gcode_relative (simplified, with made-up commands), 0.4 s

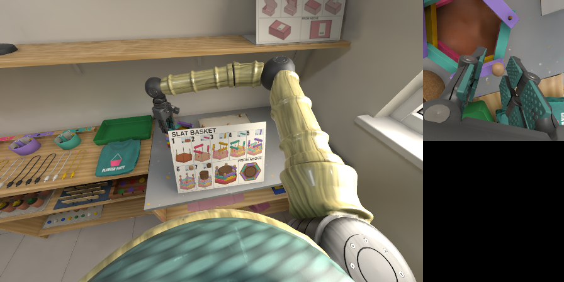R 744 -2 142, 0 0 -100, -70 71 -1, 31. Base. Head -20 47. Camera 125 -26 657, 64 -23 -73, -34 -94 0

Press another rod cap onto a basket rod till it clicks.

G91 G1 X5.9 Y-96.7 Z2.3
